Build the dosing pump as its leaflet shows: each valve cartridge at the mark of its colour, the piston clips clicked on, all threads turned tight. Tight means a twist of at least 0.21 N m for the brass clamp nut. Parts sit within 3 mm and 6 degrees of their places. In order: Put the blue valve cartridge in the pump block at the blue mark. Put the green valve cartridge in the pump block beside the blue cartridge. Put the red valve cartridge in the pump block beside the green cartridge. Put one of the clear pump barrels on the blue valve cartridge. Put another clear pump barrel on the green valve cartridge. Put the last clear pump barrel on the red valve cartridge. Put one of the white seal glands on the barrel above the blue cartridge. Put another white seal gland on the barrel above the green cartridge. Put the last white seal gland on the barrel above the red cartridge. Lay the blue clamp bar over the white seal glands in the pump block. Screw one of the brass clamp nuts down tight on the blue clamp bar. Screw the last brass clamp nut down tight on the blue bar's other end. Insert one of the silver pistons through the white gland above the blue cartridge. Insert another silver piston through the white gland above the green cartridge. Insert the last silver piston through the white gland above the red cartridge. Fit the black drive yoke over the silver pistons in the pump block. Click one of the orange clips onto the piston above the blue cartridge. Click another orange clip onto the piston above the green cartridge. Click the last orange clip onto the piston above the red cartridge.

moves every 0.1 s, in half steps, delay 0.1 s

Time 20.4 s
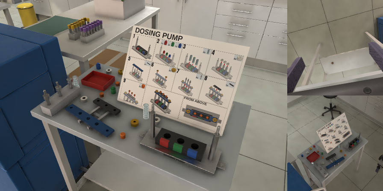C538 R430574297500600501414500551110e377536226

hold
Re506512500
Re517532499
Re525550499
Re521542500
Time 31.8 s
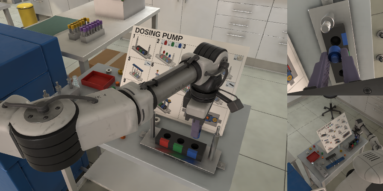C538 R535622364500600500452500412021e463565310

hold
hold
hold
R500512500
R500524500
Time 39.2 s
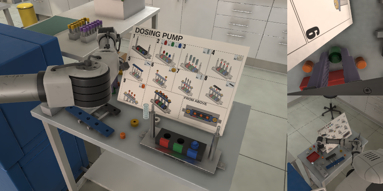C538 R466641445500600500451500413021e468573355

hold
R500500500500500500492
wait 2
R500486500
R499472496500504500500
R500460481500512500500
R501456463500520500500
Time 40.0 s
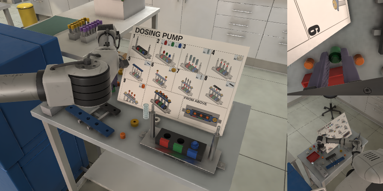C538 R466637445500600500450500414021e468572355

R505458443500526500500e507472444
R506462426500532500500
R508468419499536502500
R511474418499538502500
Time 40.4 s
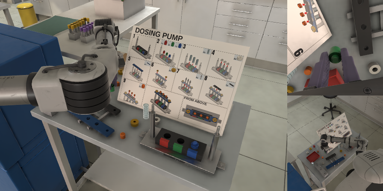C538 R467628430500600501431501428021e469566339

R515478419497538501500
R516480421498538499500e489484426
R519482424500538500500e486482424
R520484427500538500500
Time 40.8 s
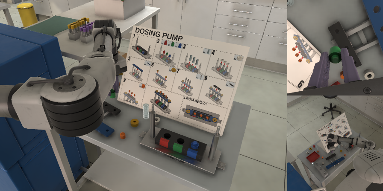C538 R470624414500600500414500449021e467563323

R522486427500538500500
R526486430500538500500
R528490431500538500500
R531490432500538500500e476490442
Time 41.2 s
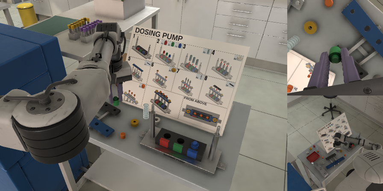C538 R475621401500600500404500471021e463563312

R535490433498538499500e476486449
R538490436497538501500e477488453
R540492439499538502500
R545494441500538500500
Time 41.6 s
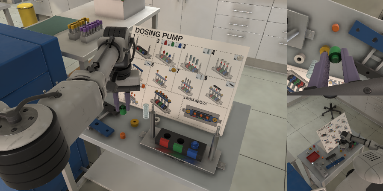C538 R483619386500600500400500502021e457561299

R549496442501538498500
R554496446498538499500e485496474
R560496449498538499500e490494484
R566498455498538499500e494494492
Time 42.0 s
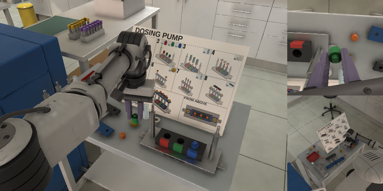C538 R494618375500600500404500529021e454560294

R573500462501538498500e501500503
R578500470500536500500e509502513
R582502479500536500500e514500523
R583504488499536497500e519502533
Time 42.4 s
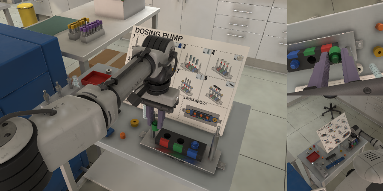C538 R508618368499600500413499550021e455560295

R580504498499532497500e521500540
R570508503499526497500
R548516506501518498500
R527520506501512498500
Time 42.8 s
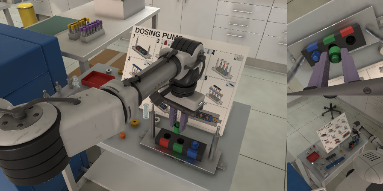C538 R523619368500600500426500567021e459561303

R511516504
hold
hold
hold
R500510500
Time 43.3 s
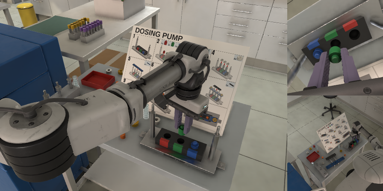C538 R526622369501600500429500570021e461563305

R499522502
R499530502
R499530502
R499528502
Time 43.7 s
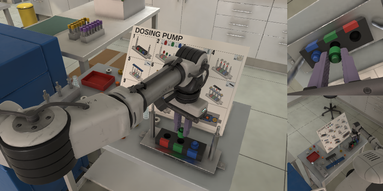C538 R526626369500600500429500570021e461565306

R500522500
R500516500
R500512500
R500510500
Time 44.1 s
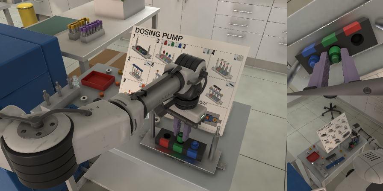C538 R526631369500600500429500570021e461568306

R500508500
R500506500
hold
hold
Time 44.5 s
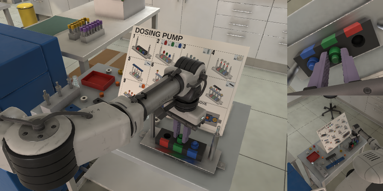C538 R526632369500600500429500570021e461569306

hold
R500506500e500496500
R500512500
R500512500
R500508500500500500510
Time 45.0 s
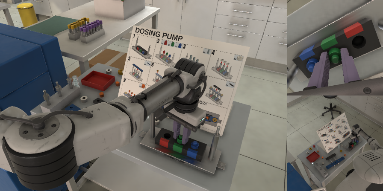C538 R526633369500600500429500570021e461569306

hold
R498504499
hold
hold
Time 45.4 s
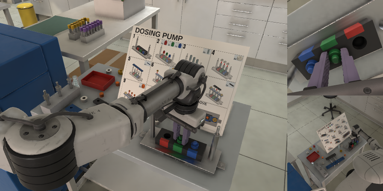C538 R526634369501600500429500570021e461569306

hold
hold
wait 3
R502484501
R501464503499500502507
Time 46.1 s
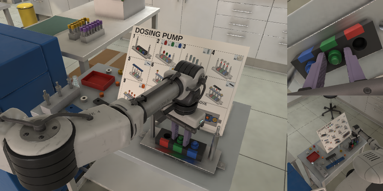C538 R525635369500600500429500570031e461569306

R500444506500506500500
R497432516501514498500e501462504
R488426538503524499500e504458514
R475428561503530499500e509460526
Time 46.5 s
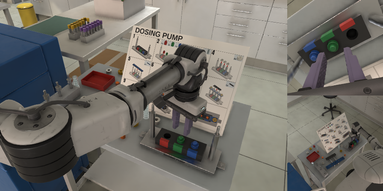C538 R525620373501600501435500576038e461562307

R456442576501534496500e509470526
R441456582501538496500e506472523
R433470582503538497500e506476523
R430480579503538497500e507482525
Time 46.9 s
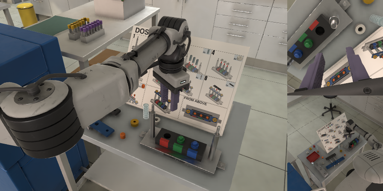C538 R513611389503600501457500590038e463556312

R426488578501540496500e508482530
R427492574501540496500e508482534
R428496572501540496500e509486538
R428498570501538496500e509484545
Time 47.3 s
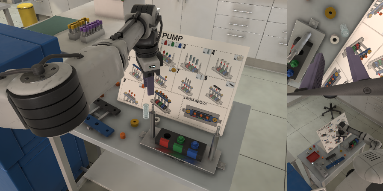C538 R500609402506600501480500598038e464553317

R430502572501538496500e509486551
R431502573501540496500e510488557
R435506574501540496500e510492564
R438508573501540496500e508492569
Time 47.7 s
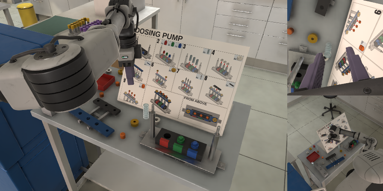C538 R484609419509600499512500599038e466550330

R441510576499538496500e506494577
R444510581499538497500e502496589
R450512587499538497500e498498596
R460516590499540496500e493506603
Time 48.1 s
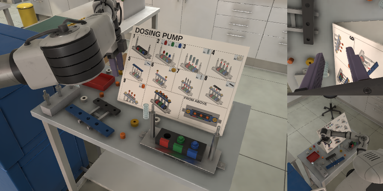C538 R472612436510599495538501592038e467549348

R471518596499540496500e487510609
R480522599499540496500e480514611
R496524601499538496500e473520615
R512528602499538496500e465528615
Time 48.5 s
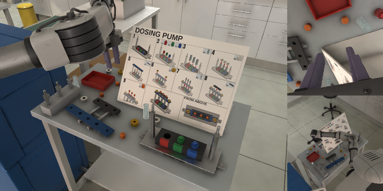C538 R468615453510599491560501580038e464550365

R531532597499536497500e457534612
R543536591497534497500e446542613
R551538572499530496500e447542597
R546540554499524496500e447540582
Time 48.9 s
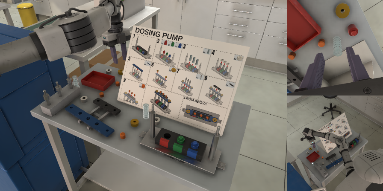C538 R475623474509599486580501560038e452560394

R539538531499518497500e457534558
R525534514501512498500
R516522503
R506508502
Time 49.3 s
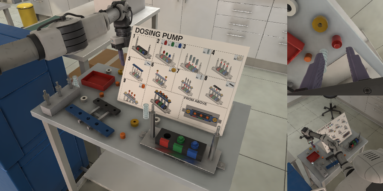C538 R480629479508599485586501552038e446565402

R502500501
hold
R503502499
R503514499
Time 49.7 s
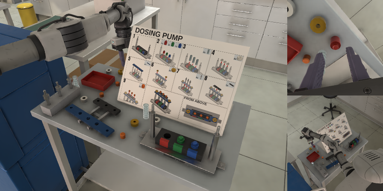C538 R481630479509599485586500552038e446565402

R503530499
R501540496498500499500
R501540496
R503534497
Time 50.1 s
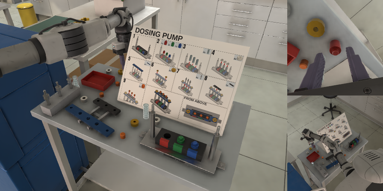C538 R481637478509598484586501552038e446569403

R503528497501500498475
R501518496
R501510498
hold
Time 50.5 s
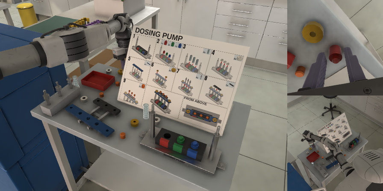C538 R482641478510598485586500552024e446571402

hold
hold
R500486500501500503500
R498470499
R497446497
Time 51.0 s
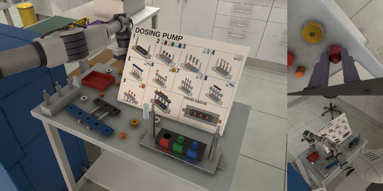C538 R481640478509598485586500552021e446571402

R492430493500498500500e514454481
R484414483500496500500e525442468
R476408470e531440455
R466408454499496502500e536438436
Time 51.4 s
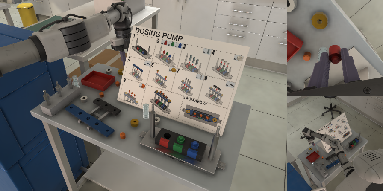C538 R479624475509599486584500553021e451559395

R459418437499496502500e539440422
R462432421499494502500e539442407
R473448406499494502500
R493464395499494502500
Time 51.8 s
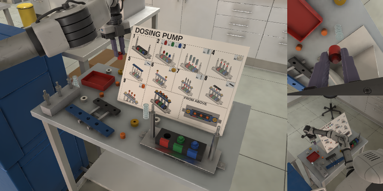C538 R472610464510599486583500556021e458550382

R511478390499494502500
R531490392499494502500
R547498395499494502500e517490398
R560502401499494502500e510492407
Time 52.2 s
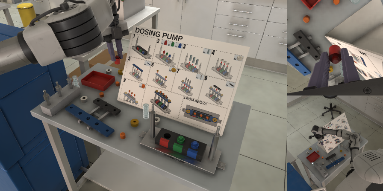C538 R474605442511599487580499560021e464545360

R565502405499494502500e506496414
R570502409500494500500e502500419
R573502412500494500500
R575502412498494499500
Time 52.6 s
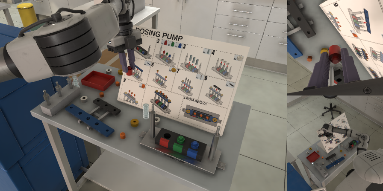C538 R487605422510599487577500563021e466544341

R575500412498494499500e494504438
R573500412500494500500e492500439
R570498409500494500500e490504438
R563502404500494500500e488506438
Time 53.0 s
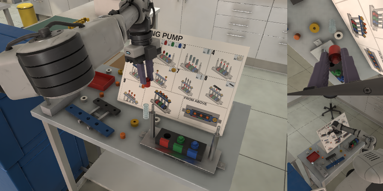C538 R502605404511599487574500567021e464545327

R555508402e484506436
R542522404500496500500
R526540410500494500500
R512558435
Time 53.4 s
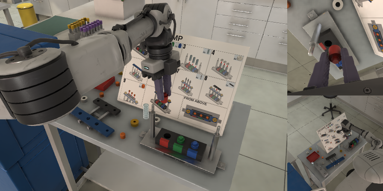C538 R514607385512599488572500569021e461547314

R501568463498496499500e494530471
R498562485e499522489
R499546496
R500524500
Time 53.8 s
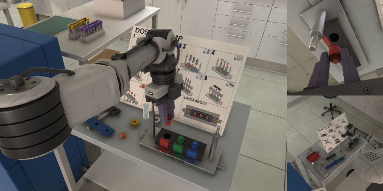C538 R515619375512598488570500572021e460553306

hold
hold
hold
R500510500
R501520498
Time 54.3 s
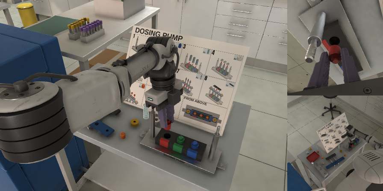C538 R516623375512598488570500571021e460554306

R501528498
R500526500502500501500
R500524500
R501520498
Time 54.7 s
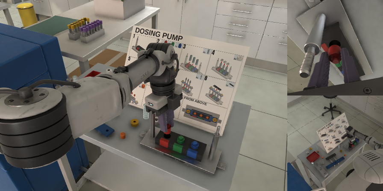C538 R516627375512599488570500571021e460557306

R500516500
R500512500
R500510500
R500508500
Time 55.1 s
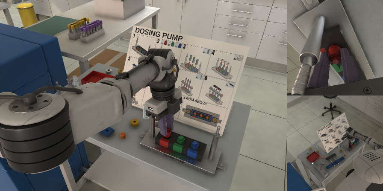C538 R516631375512599488570500571021e461559306

hold
hold
R499500502
hold
hold
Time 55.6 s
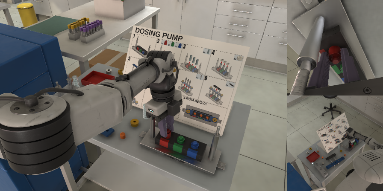C538 R516632374512599488570500571021e461560306

R499506502
R499512502
R497512501e501500503
R498510499500500500510
hold
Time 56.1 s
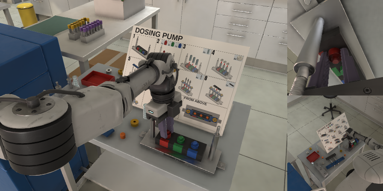C538 R516634375512599488570500571021e461560306

hold
hold
hold
R500500500
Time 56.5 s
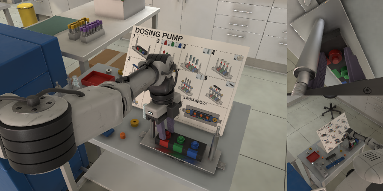C538 R516634375512599488570500571031e461560306

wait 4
R500486500
R500468500499500502505
R500446500501500503500
R496430499e492462493
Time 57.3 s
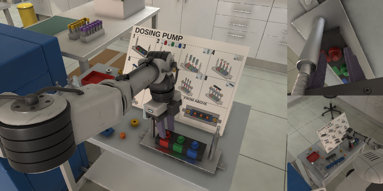C538 R516630375512599488570501571031e461558306

R485414500503500503500e488454490
R475404507505500506500e486454490
R459408523506500508500e490460497
R449426545508500509500e496468507
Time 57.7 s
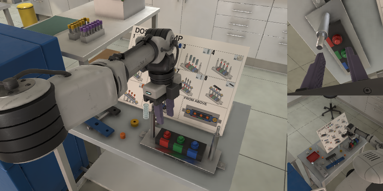C538 R513615375510599490570500572036e459551305

R446464573508500509500e510488528
R453504590506500508500e523508549
R468538597506498508500e529522561
R481556590506500506500
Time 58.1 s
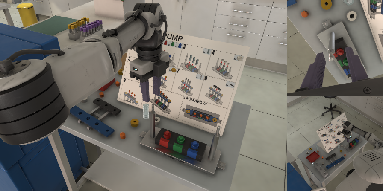C538 R502606388504600495570500572036e460547310

R490560574506500506500
R495558557505500504500
R499548537
R500538521502500501500
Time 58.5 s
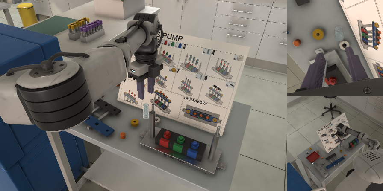C538 R499619405500600499569501572036e466556322

R501520509
R501508503
R500500500
hold
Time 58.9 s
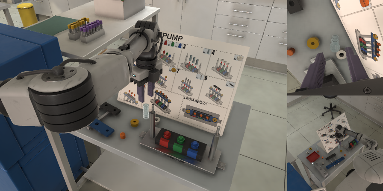C538 R500622407499600500569501572036e466558323

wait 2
R500516500
R500534500
R497548501501500498500e501516498
R497548501
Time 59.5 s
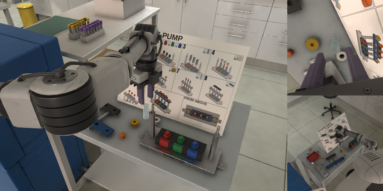C538 R500627407499600500570500572036e466561323

R500540500
R500532500500500500475
R500522500
R500512500
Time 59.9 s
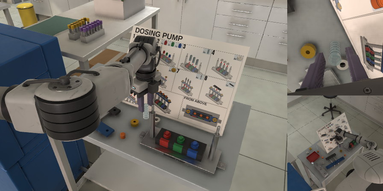C538 R500634407500600500569500572036e467564324

hold
hold
hold
R501488498
R503472497
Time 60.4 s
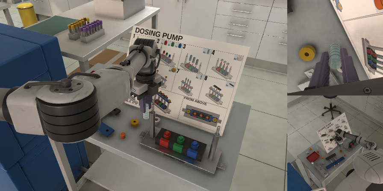C538 R499635407500600500569500572019e467564323

R512458487
R525452472499500502500e495474484
R540450452e491470474
R552450434
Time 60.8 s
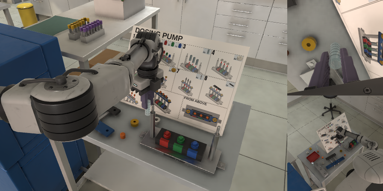C538 R502628404500600500569500572019e466561322

R560458422
R565464418
R566470416e490488472
R568472416e489484476
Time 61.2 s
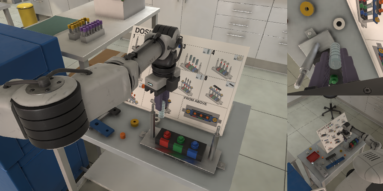C538 R514619389500600500569500572019e464558314

R567472418498500499500
R566472422
R560476433
R551482444
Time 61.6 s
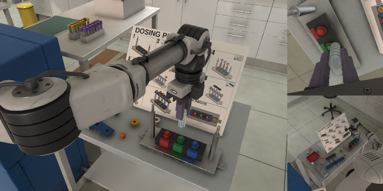C538 R528613373500600500569500572019e462556311

R535496463
R520510477e501500503
R509512490
hold
